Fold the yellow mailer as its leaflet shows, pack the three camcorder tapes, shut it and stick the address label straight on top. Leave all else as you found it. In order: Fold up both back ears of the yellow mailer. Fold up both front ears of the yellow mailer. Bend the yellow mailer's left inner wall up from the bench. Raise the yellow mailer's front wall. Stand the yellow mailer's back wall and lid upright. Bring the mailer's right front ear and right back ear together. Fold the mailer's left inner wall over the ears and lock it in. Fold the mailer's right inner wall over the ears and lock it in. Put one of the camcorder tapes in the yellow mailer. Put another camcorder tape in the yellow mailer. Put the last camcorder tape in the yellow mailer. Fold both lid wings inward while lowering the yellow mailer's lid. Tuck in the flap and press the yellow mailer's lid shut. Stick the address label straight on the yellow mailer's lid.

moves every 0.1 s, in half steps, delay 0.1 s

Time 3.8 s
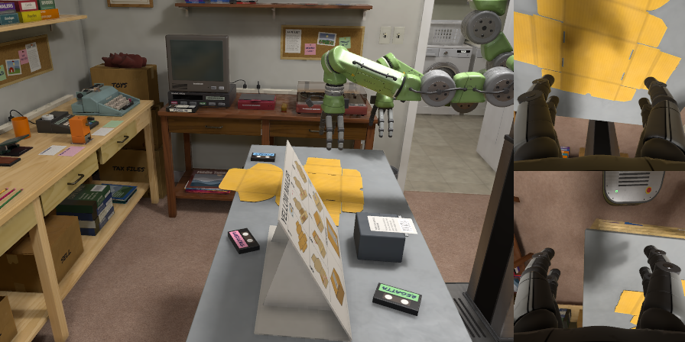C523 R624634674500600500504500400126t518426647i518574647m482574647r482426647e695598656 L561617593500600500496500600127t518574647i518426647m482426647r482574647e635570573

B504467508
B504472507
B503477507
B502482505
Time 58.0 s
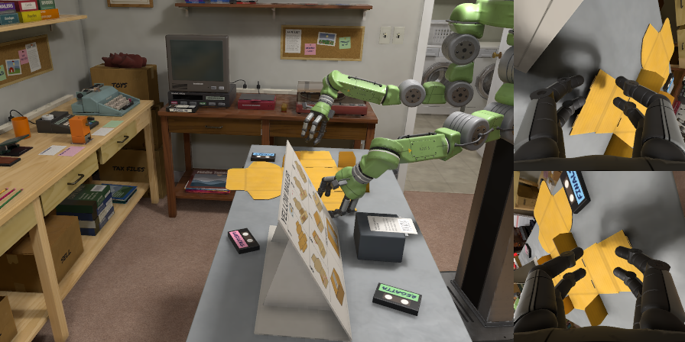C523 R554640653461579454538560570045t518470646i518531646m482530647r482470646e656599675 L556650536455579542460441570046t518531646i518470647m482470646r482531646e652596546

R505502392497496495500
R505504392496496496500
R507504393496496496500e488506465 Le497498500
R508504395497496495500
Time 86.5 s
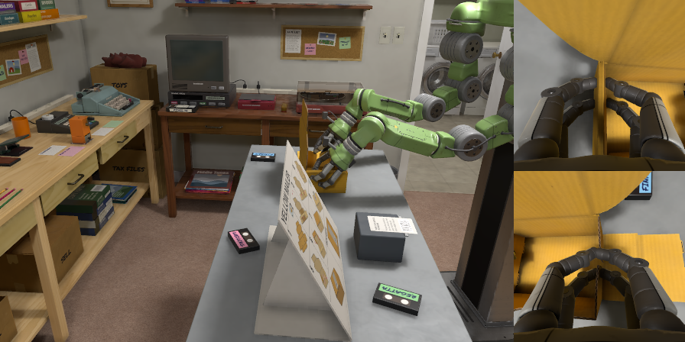C523 R560646627439579489496510599000t519492644i518501641m482505644r482493645e669610662 L550649575436576510501488599006t518513641i518491640m482489640r482516644e667614571

R500500500500500500500t500500499i500504502m500495498r500507497 L501498501500500500500t500484491i500524486m500524488
Rt500497501i500508504m500499500r500503499
R501500499m500499500 L501500501500500500500
hold
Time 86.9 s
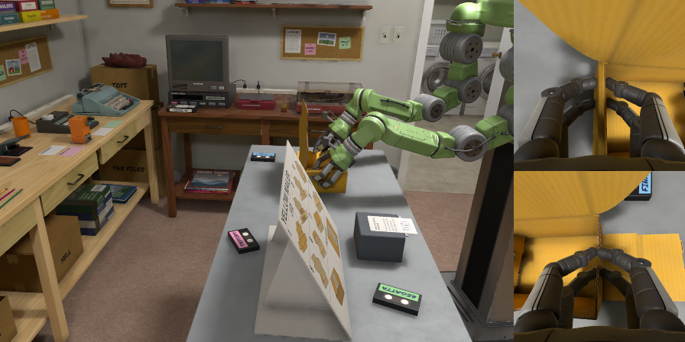C523 R560645627439579490496510599000t519489645i518506643m482507645r482492646e669610661 L550648575436576510502489599006t518513641i518491640m482489640r482516644e667614572

Rt500501500i500503502m500497499
Rt500513494i500485493m500481490r500521489
Rt500525486i500470480m500466477r500536476
R504504501t500528481i500465472m500460469r500541468 L501504501
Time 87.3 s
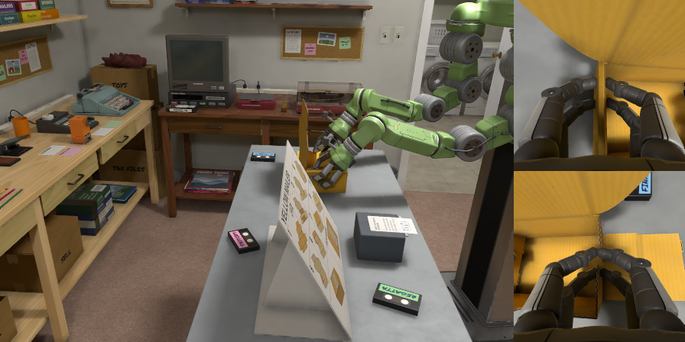C523 R560646627439579490496510599000t519493644i518503642m482506645r482493645e669610661 L550648575436576510502489599006t518513641i518491640m482489640r482516644e667614572

R509508502500500497500t500520487i500474481m500468478r500534477 L504514501501500496500
R510512504t500513492i500483489m500476486r500526485 L507520501
Rt500506497i500492496m500485493r500517492 L506522500501500496500
R507512504t500499500i500501501m500494498r500508497
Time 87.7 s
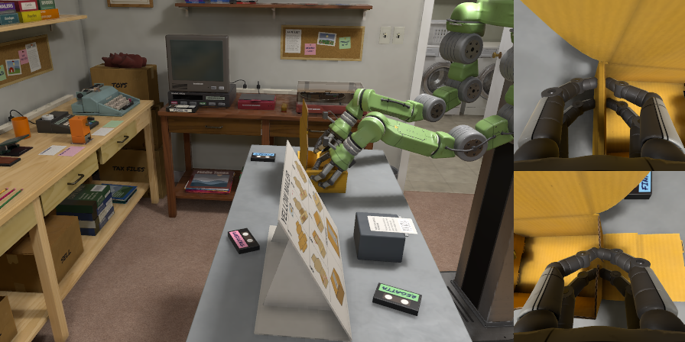C523 R560646627439579489496511599000t519493644i518504642m482506645r482493646e669610662 L550649575436576510502488599006t518513641i518492639m482489640r482516644e667614571

Rt500496501i500506503m500499500r500503499
Rt500496501m500498500 Li500523487r500467479
hold
Rt500507497i500495498m500487494r500514493
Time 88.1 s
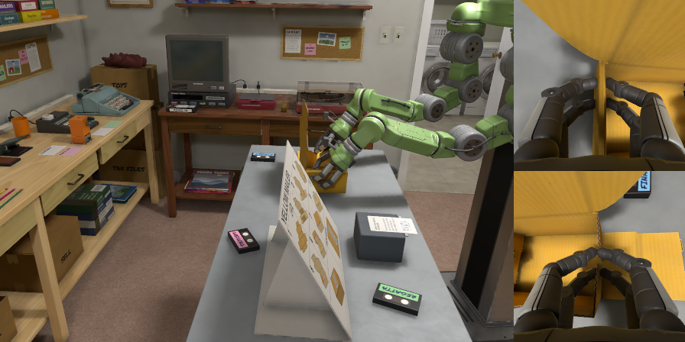C523 R561646628439579489496511599000t519489645i518505643m482507646r482492646e669610662 L550649575436576510502488599006t518513641i518492639m482489640r482516644e666614571

Rt500520490i500478487m500471482r500530482
Rt500530481i500466473m500459467r500543466 L507520501
R503508500t500524484i500471478m500462472r500540471
Rt500517489i500479486m500470481r500532480
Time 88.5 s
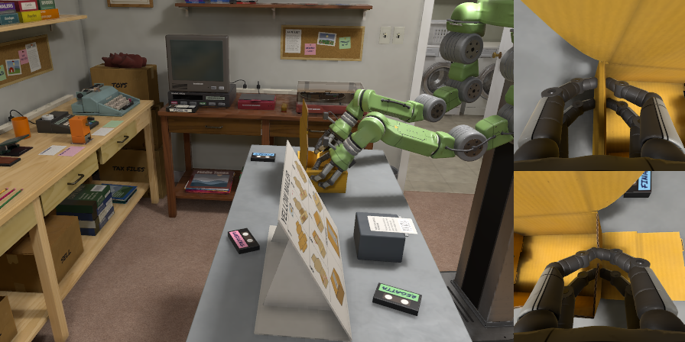C523 R561646628440579489496511599000t519493643i518502641m482505644r482493645e669610662 L550649575436576510502488599006t518513641i518492639m482489640r482516644e666614571

Rt500517490i500479487m500471482r500531481 Lt500485493i500522489m500522490r500468481
Rt500527482i500467475m500460469r500542467 L506520500503498503500t500491496i500514495m500514495r500476487
L503520500505498510500t500497499i500506499m500505499r500484492
Rt500528482i500466475 L503520500502498507500t500502501i500499502m500498502r500491496
Lt500503502i500496503m500495504r500494498
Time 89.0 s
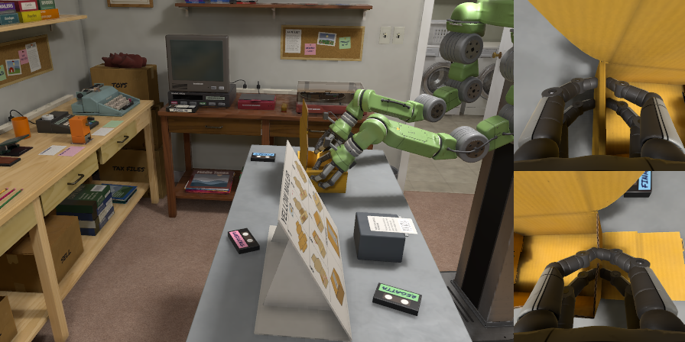C523 R561646628440579489496511599000t519493643i518502641m482505644r482493645e669610662 L551649575432572511501487599008t518515642i518491641m482488640r482517644e669616571

Rt499528482 Lt500504501i500494503m500493504r500497499
Lt500504501i500494502r499500500
Rt500523486i500473482m500466476r500536475 L501508499500500500500t500505502i500496501m500496501r500501501
Rt500516491i500481489m500474484r500528483 Lt500497501i500504500m500504500r500494500
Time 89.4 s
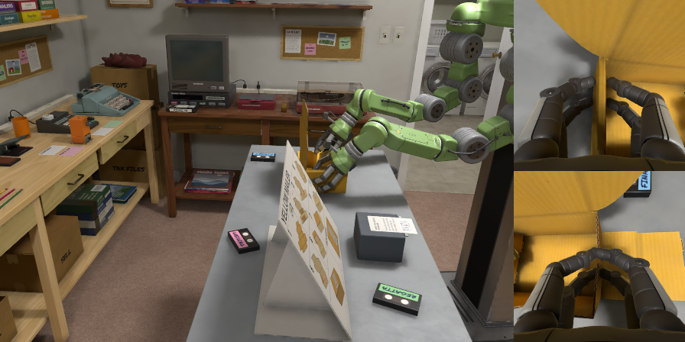C523 R561646628440579489496511599000t518493644i518502641m482505644r482493645e669610662 L551651575432573511501486599019t518520644i518485643m482481644r482519644e669616571

Rt500526483i500469477m500463472r500539470 Lt500497501i500505500m500504500r500494500
R503498500500500500500t500528481i500466474m500460469r500542467 L503498500i500504500
Rt500529481 Lt500498500i500503500m500503500r500493499
L500500500
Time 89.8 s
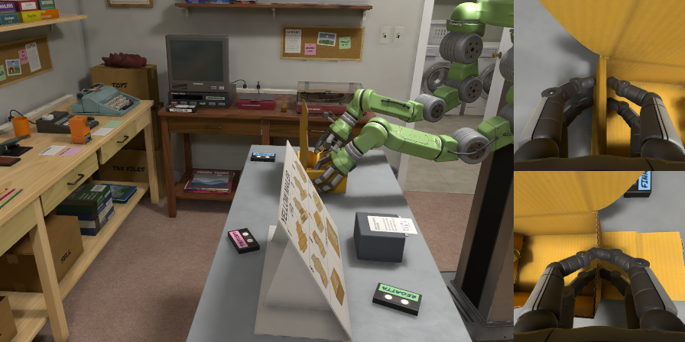C523 R561646628440579489496511599000t518493644i518502641m482505644r482493645e670610662 L551651575432573511501486599014t518517645i518488644m482484644r482518645e670617572

hold
R500500500t500529481i500465474
R500500500t500527482i500467476m500462471r500540469
Rt500521487i500474484m500468479r500534477 Lr500495499
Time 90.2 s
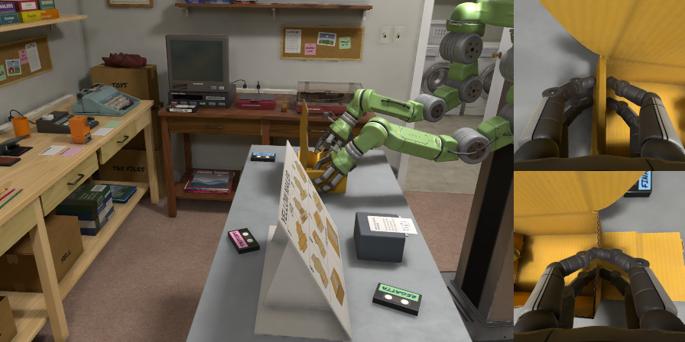C523 R561646628440579489496511599000t519493644i518502641m482505644r482493645e669610662 L551651575432573510501486599013t518517645i518488644m482484645r482517645e670616572

Rt500515492i500482490m500476486r500526485 L501502499499500501500m500502499
R500502500t500508495i500491496m500485492r500517491 L501504499495500509500i500502499
R501506499501500499500t500501499i500501501m500494498r500507497 L501510499489500515500
Rt500498500i500506503m500499500r500503499 L501520499487498515500m500501500
Ri500506503 L500530500489498512500
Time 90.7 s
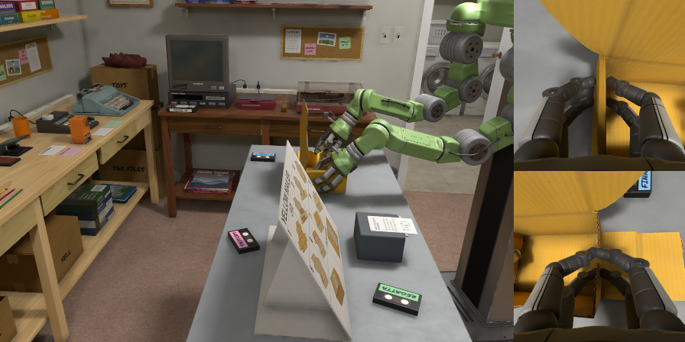C523 R561646627440579490496510599000t519491645i518503642m482507645r482492646e669610662 L551651575427568507501491600013t518516645i518488644m482485644r482517645e673619572

Rm500497499 L500538500495500509500i500501500r500496499
Rt500502499i500501501m500493497r500508497 L499548501t500498500i500503500m500502500r500494499
Rt500506498i500496499m500490496r500512495 L500548500i500504500m500503500
Rm500491496r500511495 L500544500499500507500t500498500
